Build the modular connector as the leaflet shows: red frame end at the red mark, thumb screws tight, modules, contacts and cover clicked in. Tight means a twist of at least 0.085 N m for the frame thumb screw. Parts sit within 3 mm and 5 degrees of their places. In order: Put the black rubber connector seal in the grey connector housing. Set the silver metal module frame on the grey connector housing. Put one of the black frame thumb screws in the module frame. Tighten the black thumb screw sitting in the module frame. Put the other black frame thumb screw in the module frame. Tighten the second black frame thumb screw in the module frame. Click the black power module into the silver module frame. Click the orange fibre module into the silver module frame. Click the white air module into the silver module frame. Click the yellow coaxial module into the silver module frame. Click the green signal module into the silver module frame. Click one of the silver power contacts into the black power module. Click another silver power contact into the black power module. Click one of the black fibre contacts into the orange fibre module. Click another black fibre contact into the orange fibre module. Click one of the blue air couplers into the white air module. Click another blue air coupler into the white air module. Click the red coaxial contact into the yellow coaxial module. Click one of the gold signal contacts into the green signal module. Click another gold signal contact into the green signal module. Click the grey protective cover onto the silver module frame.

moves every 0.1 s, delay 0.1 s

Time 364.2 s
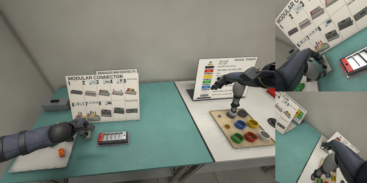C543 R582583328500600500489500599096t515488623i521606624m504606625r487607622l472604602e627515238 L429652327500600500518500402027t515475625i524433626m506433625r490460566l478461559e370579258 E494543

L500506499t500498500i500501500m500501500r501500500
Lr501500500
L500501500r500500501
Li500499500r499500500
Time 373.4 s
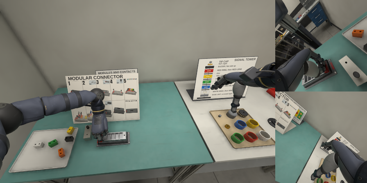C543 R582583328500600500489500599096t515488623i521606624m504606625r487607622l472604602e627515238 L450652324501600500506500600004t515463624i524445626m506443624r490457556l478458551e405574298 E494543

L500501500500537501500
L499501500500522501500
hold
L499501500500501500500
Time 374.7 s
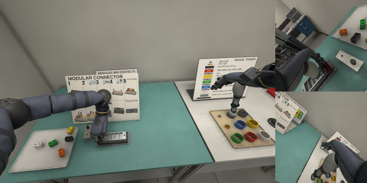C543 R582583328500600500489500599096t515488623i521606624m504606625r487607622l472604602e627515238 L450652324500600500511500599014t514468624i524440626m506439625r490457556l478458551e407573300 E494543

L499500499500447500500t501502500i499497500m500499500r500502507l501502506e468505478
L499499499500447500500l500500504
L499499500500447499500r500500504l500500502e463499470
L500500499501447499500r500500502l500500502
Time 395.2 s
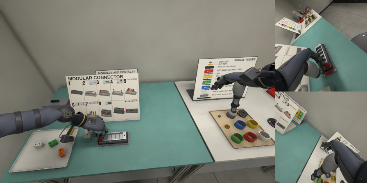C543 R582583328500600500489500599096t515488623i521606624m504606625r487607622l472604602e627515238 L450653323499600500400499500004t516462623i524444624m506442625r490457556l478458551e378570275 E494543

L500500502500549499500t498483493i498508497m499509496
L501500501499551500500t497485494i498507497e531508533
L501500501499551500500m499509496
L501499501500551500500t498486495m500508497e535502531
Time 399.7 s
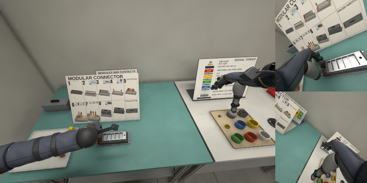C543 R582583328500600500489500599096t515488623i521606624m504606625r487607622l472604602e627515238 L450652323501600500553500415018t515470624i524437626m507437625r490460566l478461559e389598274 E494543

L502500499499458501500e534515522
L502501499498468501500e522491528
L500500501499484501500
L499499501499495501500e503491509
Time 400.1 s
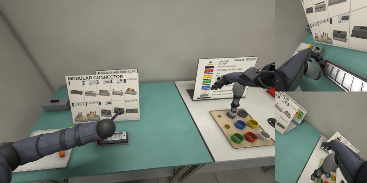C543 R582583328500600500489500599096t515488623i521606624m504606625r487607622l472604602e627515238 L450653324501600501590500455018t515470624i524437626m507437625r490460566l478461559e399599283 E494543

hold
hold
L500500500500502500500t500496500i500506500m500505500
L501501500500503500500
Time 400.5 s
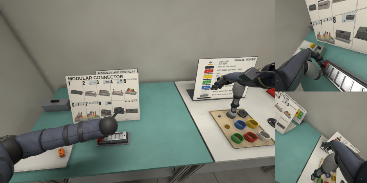C543 R582583328500600500489500599096t515488623i521606624m504606625r487607622l472604602e627515238 L450653323500600500590500457018t515470624i524437626m507437625r490460566l478461559e399598283 E494543

L500501500500505500500m500505500
L500500500500511500500t500497500
L499500500500526500500t501490497i499506498m499505498r500500499
L499500499500542500500t502482493i498510496m499508495r500500497l501500497e470477488
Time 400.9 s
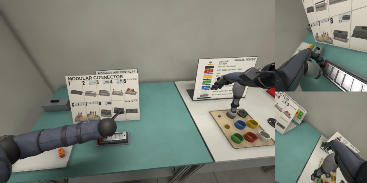C543 R582583328500600500489500599096t515488623i521606624m504606625r487607622l472604602e627515238 L450653323500600500583500444009t515466624i524443625m507442625r490460566l478461559e395596282 E494543

L499500499500549500500t501484494i498508497m499507496
L498500500500551499500t500483494i498508497m500508497r500500497
L498499500500551499500t499481493i498509497m500508497r500500497l501499498e465470473
L498499500500551500500t500479492i498510496m500509496l501499498
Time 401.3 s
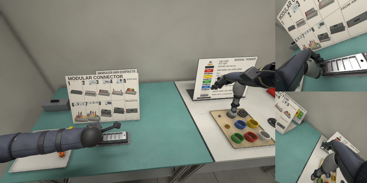C543 R582583328500600500489500599096t515488623i521606624m504606625r487607622l472604602e627515238 L450653323500600499526499403004t517464624i524445625m506444624r490460563l479461556e380584273 E494543

L498500500500551500500t499479492r500500497l500500498e476470478
L498500500500550499500t498483493i498509496m500508496l500500498
L498500500500545499500t498486495i498507497m500506497r500499497l500500498
L499500500500540499500t497489496i498506498m500506498l500499498e498468507
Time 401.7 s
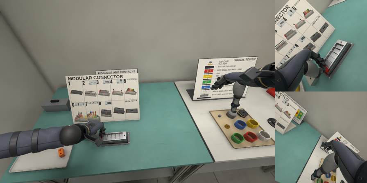C543 R582583328500600500489500599096t515488623i521606624m504606625r487607622l472604602e627515238 L450653323499600499454499411004t517463624i524445625m506443625r490460559l479460553e373572267 E494543

L499500500500535499500t497491497i498506498m499505498r500499498l500499498
L500500501500527499500t497492497i499506498r500499498
L499500501500520500500i499505498l500499499
Re500500499 L498500502500517500500r500499499e511479516
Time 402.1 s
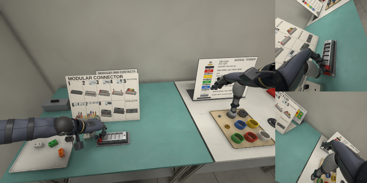C543 R582583328500600500489500599096t515488623i521606624m504606625r487607622l472604602e627515238 L450653323500600500419500442005t516464624i524445625m506443625r490459557l478459551e376558274 E494543

L498500502500517500500t498492497r499498499e503498506
L499500502500518500500t498489496i499506498m500506497
L499500502499523500500t498487495i498507497e496527493
L499500502499531500500t498486495i498508497m500507497e499537494
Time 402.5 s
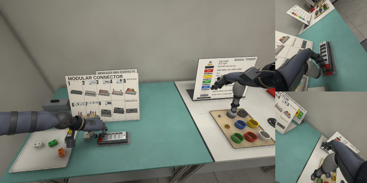C543 R582583328500600500489500599096t515488623i521606624m504606625r487607622l472604602e627515238 L450653323499600500406499465005t516464623i524445625m506443625r490457556l478458551e376562275 E494543

L499500502500537499500
L499500502500543499500t498485495i498509497m500508497
L500500502500548500500
L500500502500551500500t497487495i498508497
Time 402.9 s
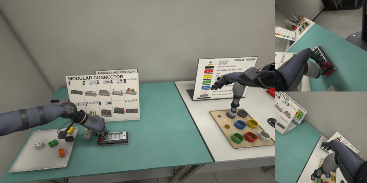C543 R582583328500600500489500599096t515488623i521606624m504606625r487607622l472604602e627515238 L450653323500600500402500522004t516463623i524445625m506443625r489457556l478458551e382572280 E494543

L500500502499551500500t497489496i498507497m500506497e534504534
L501500502499551501500t497491497i499506498m500505498
L501500502500551501500t497493497i499505498
L501500501500551500500t497493498m500505498e535498526
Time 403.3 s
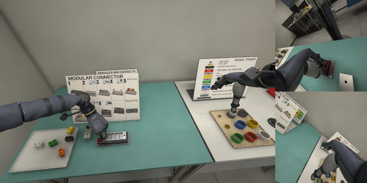C543 R582583328500600500489500599096t515488623i521606624m504606625r487607622l472604602e627514238 L450653324500600500444500583005t515463624i524445625m506443625r489457556l478458551e396574293 E494543

L501500501500550501500t497494498i499504499m500504498
L501499501500546501500t498492498i499504499m500505498e529491519
L501500500500538501500
L501500500500523501500t498493498m500505498
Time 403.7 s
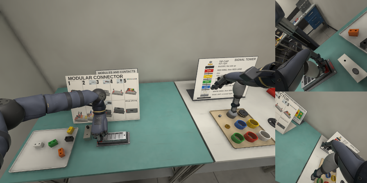C543 R582582328500600500489500599096t515488623i521606624m504606625r487607622l472604602e627514238 L450652324501600500510500599005t514464624i524445625m506442625r489457556l478458551e407570300 E494543

L501500500500509501500t498495498i499503498m500504498
Lt499497499i499502499m500503499r500500501
Lt499498499m500502499r500501502l501501501
Li499501500
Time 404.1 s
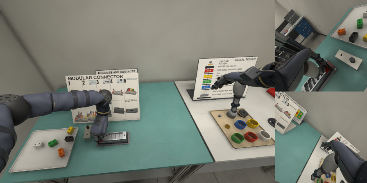C543 R582582328500600500489500599096t515488623i521606624m504606625r487607622l472604602e627514238 L450652324500600500524500597006t514464624i524445625m506442625r490457556l478458551e408570301 E494543

L500500500500499500500t500499500i500501500m500501500r500500499l500500501
L500500500500498500500t500501500i500500499m500499500l500499499
L500500500500495500500t500502500i500498500m500498500e499498500
L500500500500490500500t500503500i500497500m500497500e497498499
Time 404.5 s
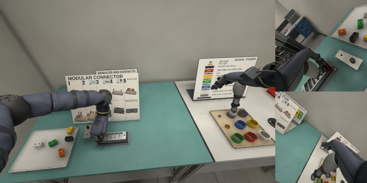C543 R582582328500600500489500599096t515488623i521606624m504606625r487607622l472604602e627515238 L450652324500600500522500598008t514465624i524444625m506441626r490457556l478458551e408570301 E494543

L500500500500475500500t500504500i500496500m500496500
L500500500500460500500t500502500i500496500
L499500500500452500500t500501500e471505481
L498500500500449500500i500498500m500499500l500500501
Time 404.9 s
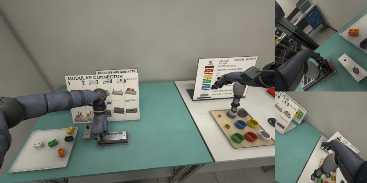C543 R582582328500600500489500599096t515488623i521606624m504606625r487607622l472604602e627514237 L450653324499600500478500598016t514469624i524439625m506437626r490457556l478458551e400572296 E494543

L499500499500449499500t500501500i500498500r500501502l500501501e465499474
L499500499500449499500t501501500r500502506l501502505
L500499499500449500500r500501504l501503505
L500500499500449500500i500499500r500500503l501501505e467493467
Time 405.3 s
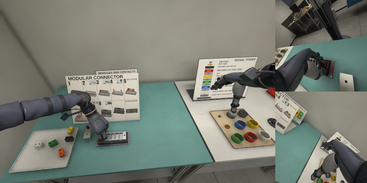C543 R582583328500600500489500599096t515488623i521606624m504606625r487607622l472604602e627515238 L450653324499600499417500556018t515470624i524437625m506436626r490459560l478460554e386572284 E494543

L499500499501450500500r500500502l500501504
L499499499501451500500l500500503e477485474
L500499499501460500500r500500502
L501499499501471499500r500500502e492482492
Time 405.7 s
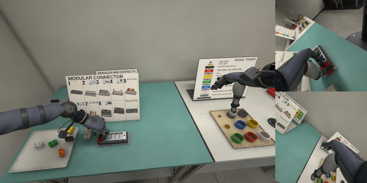C543 R582583328500600500489500599096t515488623i521606624m504606625r487607622l472604602e627514238 L450653324499600499401499486019t515470624i524436625m506436626r490459563l478461559e377566274 E494543

L501500499501476500500r500500502
L500500500500477500500r500500502e498488498
L501500499500478499500e495502492
L501500498500477500500r500501501e492517485
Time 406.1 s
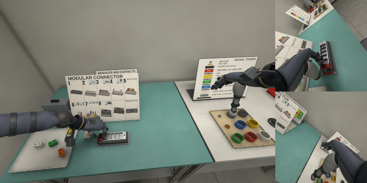C543 R582583328500600500489500599096t515488623i521606624m504606625r487607622l472604602e627515238 L450653323500600499412499452019t515470624i524436625m506436626r490459565l478461559e375563272 E494543

L501500499500476500500e491528480
L500500500500475500500e493532479
L499500500500473500500e497534481
L500500501501466501500
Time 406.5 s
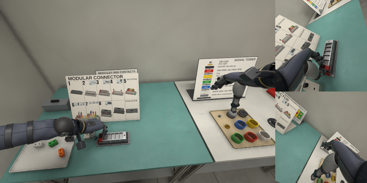C543 R582583328500600500489500599096t515488623i521606624m504606625r487607622l472604602e627515238 L450653323500600499434499425019t515470624i524436625m506436626r490460566l478461559e372575264 E494543

L500500501501459501500
L501499501501454500500
L501500500501450500500
L501500500500449501500
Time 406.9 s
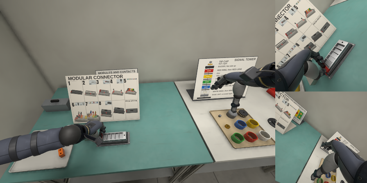C543 R582582328500600500489500599096t515488623i521606624m504606625r487607622l472604602e627514238 L450652323500600500491500400019t515470624i524436625m506436626r490460566l478461559e377588265 E494543

L501500500500449501500e534529527
L502500501500449501500e537523531
L502501501500450501500
L502501500499455501500e537522520
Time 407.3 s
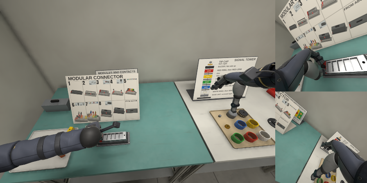C543 R582583328500600500489500599096t515488623i521606624m504606625r487607622l472604602e627514238 L450652324501600501562500422019t515470624i524436625m506436626r490460566l478461559e392600275 E494543

L502501499498463501500e527500526
L501500499499478501500e514485525
hold
L500500500499498501500
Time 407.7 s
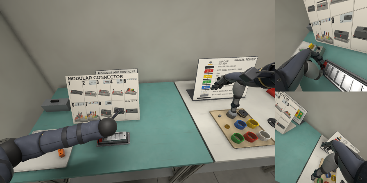C543 R582583328500600500489500599096t515488623i521606624m504606625r487607622l472604602e627514237 L450653323500600501590500456019t515470624i524436625m506436626r490460566l478461559e399599283 E494543

hold
hold
L500500500500502500500t500498500i500503500m500504499
L500500501500503500500t500496500i500504500m500506499
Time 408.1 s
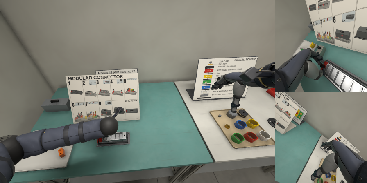C543 R582583328500600500489500599096t515488623i521606624m504606625r487607622l472604602e627514238 L450653323500600500590500457018t515470624i524436625m506436626r490460566l478461559e399599283 E494543

L499500500500506500500i500505500m500505500
L499500499500511500500t500497500i500504500m500503500
L499500500500526499500t500501500i499500500m500499500
L499500500500542499500t501485495i498506498m500506497r500500499l501500499e469476487
